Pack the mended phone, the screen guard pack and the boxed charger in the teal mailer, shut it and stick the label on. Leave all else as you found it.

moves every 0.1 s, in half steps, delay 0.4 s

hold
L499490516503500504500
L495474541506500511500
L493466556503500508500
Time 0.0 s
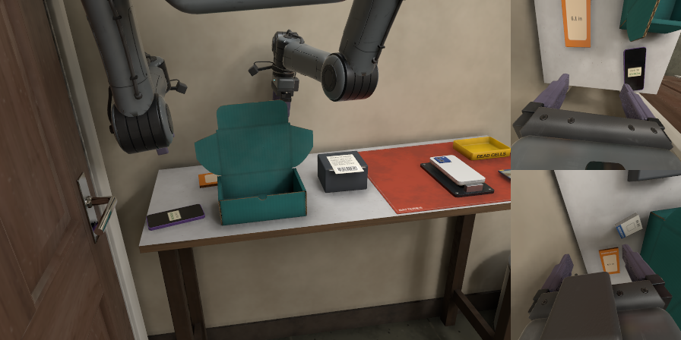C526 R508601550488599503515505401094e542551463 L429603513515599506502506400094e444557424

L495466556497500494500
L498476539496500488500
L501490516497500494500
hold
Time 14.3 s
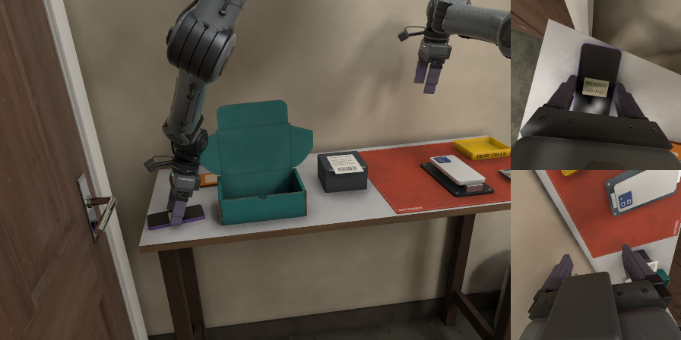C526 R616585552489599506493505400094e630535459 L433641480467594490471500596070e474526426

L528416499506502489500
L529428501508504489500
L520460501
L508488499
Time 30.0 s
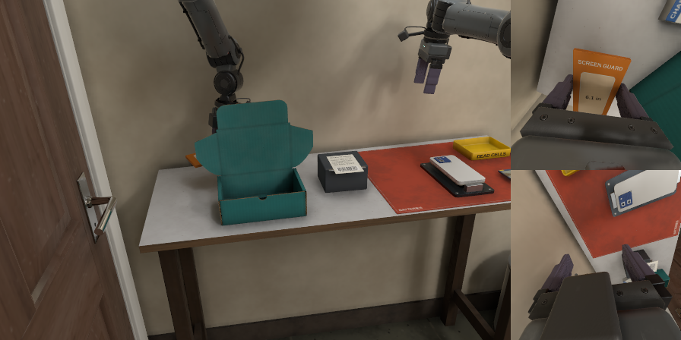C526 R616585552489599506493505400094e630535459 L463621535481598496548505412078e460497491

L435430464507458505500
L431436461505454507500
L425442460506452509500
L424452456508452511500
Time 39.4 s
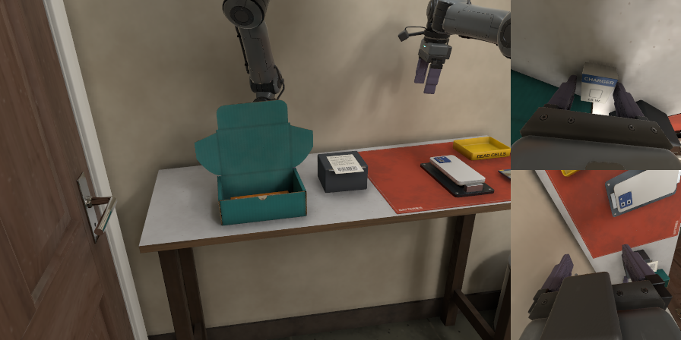C526 R616585552489599506493505400094e630536459 L507640523517594470587500549068e491513501

hold
hold
hold
hold
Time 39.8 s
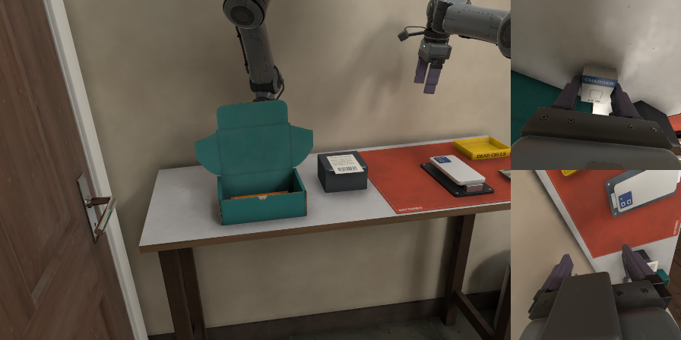C526 R616585552489599506493505400094e630536459 L507640523517594470587500549048e492514501

L500468500500496500500
L498432502500492502500e414444504
L491410510501486504500
L495406509498480502500
L495410507498480502500
L493422507498484502500
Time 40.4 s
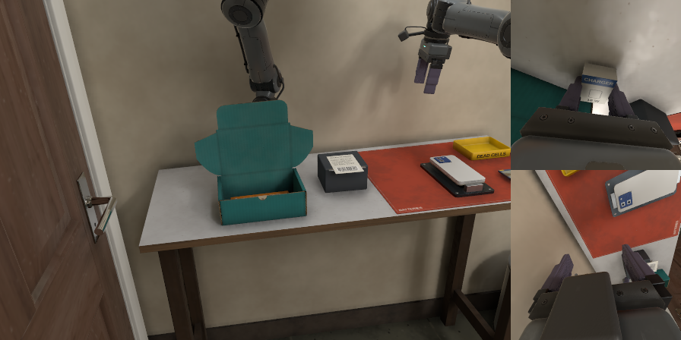C526 R616585552489599506493505400094e630535459 L508636523517594470586500551047e482508501

L497454505498490500500
hold
hold
hold
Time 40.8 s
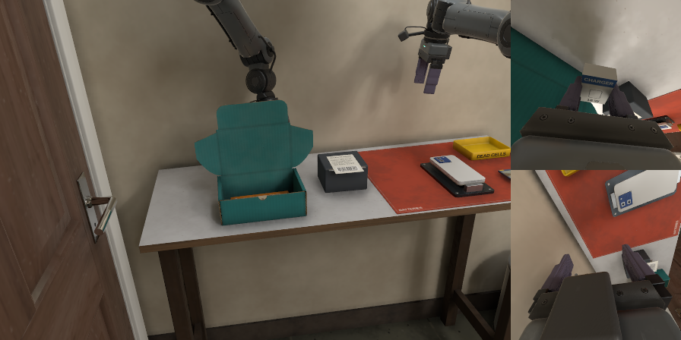C526 R616585552489599506493505400094e630535459 L506616525519595473578502562047e467496499

L499454504500494502500
L499406508502488502500
L496388511504484501500
L499390506502480502500
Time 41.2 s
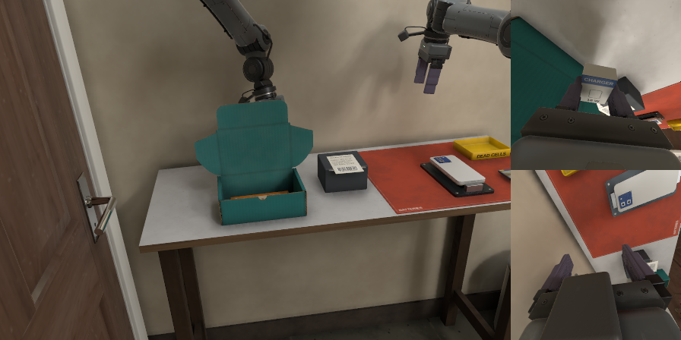C526 R616585552489599506493505400094e630535459 L506612526519594473576503565047e466495498

L502390502505476503500
L501392496507474505500
L507400479509468505500
L514412459509462505500
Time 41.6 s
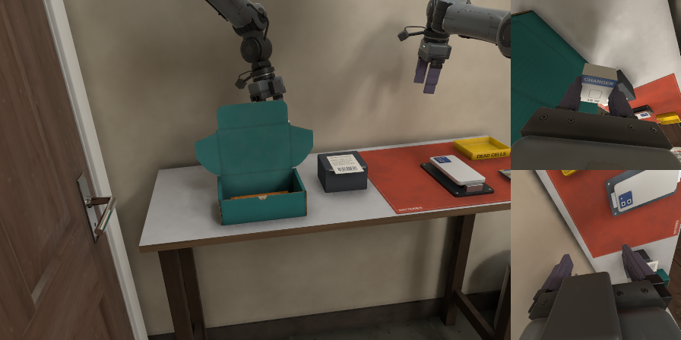C526 R616585552489599506493505400094e630535459 L505593527520595477569502572047e455484493

L519436432509460503500
L522462411508462501500
L520492401506464497500
L512520401503464493500
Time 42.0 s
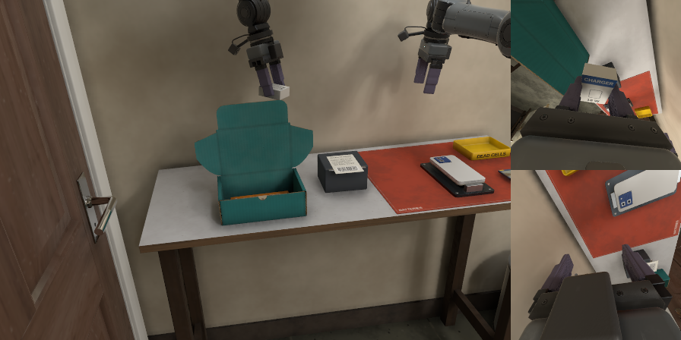C526 R616585552489599506493505400094e630535459 L507570524521597488551500586047e444473482

L496548414501466492500
L480570428498468490500
L468584451498470490500
L456592467499474492500
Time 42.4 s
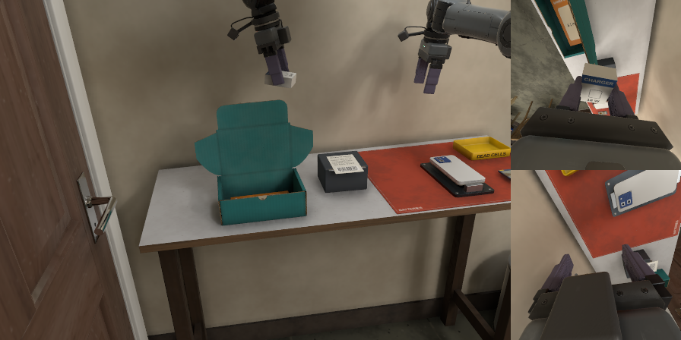C526 R616585552489599506493505400094e630535459 L511564505522597500524495597047e437466467

L452596479497480492500
L454598489497484494500
L457600495497490494500
L463600496495496495500e517552532
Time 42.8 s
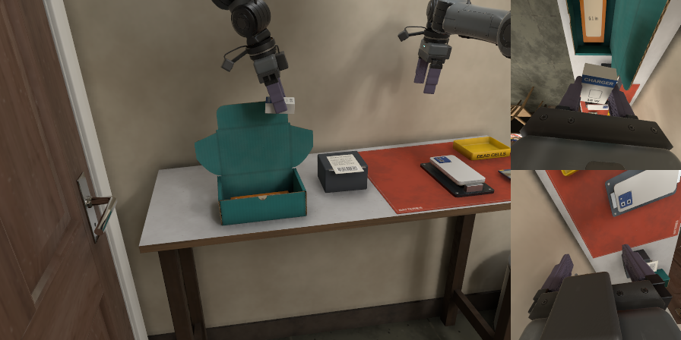C526 R616585552489599506493505400094e630535459 L506580491528596505500495600047e435465460

L471598499495500497500
L480590503498500498500
L489556498
hold
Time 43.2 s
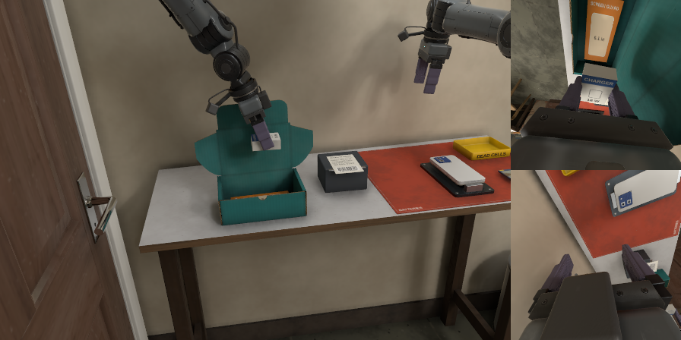C526 R616585552489599506493505400094e630535459 L496602488533594505489498599047e438475464

L498500502500500500500
hold
L500498500
L500502500
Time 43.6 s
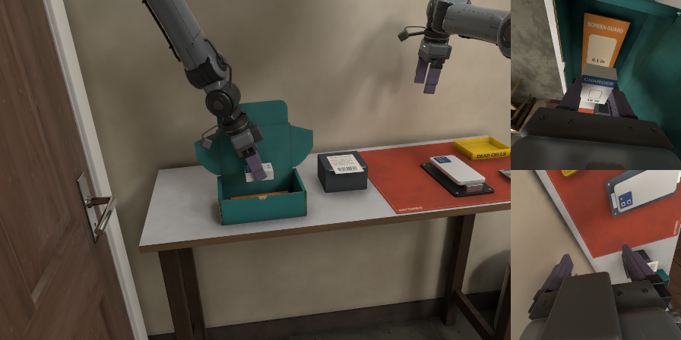C526 R616585552489599506493505400094e630535459 L493618488534594504489500599047e442484468

L498528500
L500556498
L502566498
L500564500
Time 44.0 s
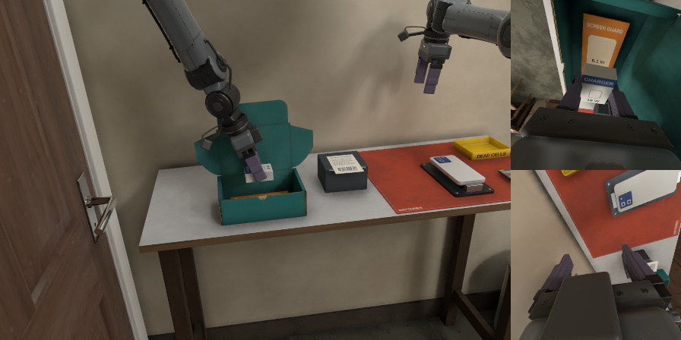C526 R616585552489599506493505400094e630535459 L492618488534594504489500599047e442484468

L498548500
L500530500500498500510
L500514500500498500509
hold
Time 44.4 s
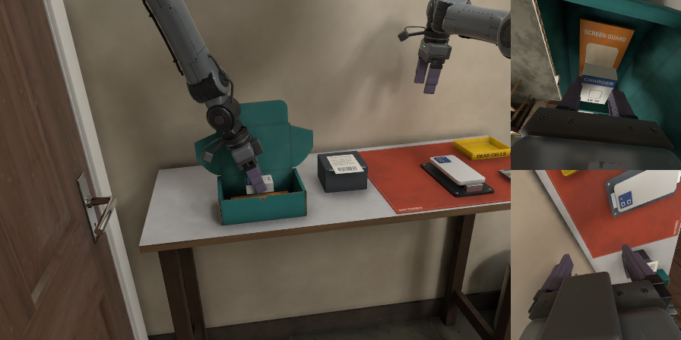C526 R616585552489599506493505400094e630536459 L492629488534594503489500599047e447494471

hold
hold
hold
hold
